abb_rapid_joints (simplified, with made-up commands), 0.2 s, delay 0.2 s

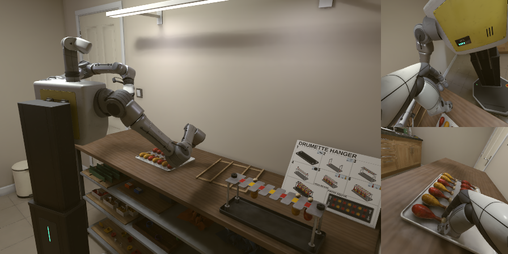R joints 20 39 -11 89 82 -92 -47, 537 -324 21, -29 9 -95, 31 95 0, 5, tips 16 36 134, 16 67 136, 7 47 72, -11 44 64. L joints 97 40 -66 122 132 -64 -45, 373 -67 388, 0 0 -100, 79 61 0, 35, tips 14 -25 134, 25 -77 136, 7 -76 135, -11 -44 71. Torso joints 874. Base. Camera -832 -964 691, 89 36 -27, 38 -92 2
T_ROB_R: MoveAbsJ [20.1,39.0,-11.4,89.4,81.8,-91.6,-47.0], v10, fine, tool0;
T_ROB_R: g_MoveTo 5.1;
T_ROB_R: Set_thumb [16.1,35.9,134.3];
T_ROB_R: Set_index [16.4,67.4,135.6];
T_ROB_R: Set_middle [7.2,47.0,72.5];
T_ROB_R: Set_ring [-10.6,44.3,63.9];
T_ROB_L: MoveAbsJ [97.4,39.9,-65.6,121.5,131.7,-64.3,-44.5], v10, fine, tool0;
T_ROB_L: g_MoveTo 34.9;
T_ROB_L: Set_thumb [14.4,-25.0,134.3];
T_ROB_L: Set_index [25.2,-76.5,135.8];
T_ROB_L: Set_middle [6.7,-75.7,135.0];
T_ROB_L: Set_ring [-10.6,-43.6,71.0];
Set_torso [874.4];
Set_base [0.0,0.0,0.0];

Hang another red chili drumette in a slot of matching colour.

T_ROB_R: MoveAbsJ [9.5,40.6,-8.7,110.3,68.8,-80.0,-48.3], v500, fine, tool0;
T_ROB_R: g_MoveTo 0.0;
T_ROB_R: Set_thumb [16.9,44.4,131.5];
T_ROB_R: Set_index [17.9,59.5,133.2];
T_ROB_R: Set_middle [7.3,47.6,68.5];
T_ROB_R: Set_ring [-10.6,45.3,61.0];
T_ROB_L: MoveAbsJ [97.4,39.9,-65.6,121.6,131.7,-64.2,-44.5], v10, fine, tool0;
T_ROB_L: Set_thumb [13.9,-25.2,134.2];
T_ROB_L: Set_ring [-10.6,-43.4,70.3];
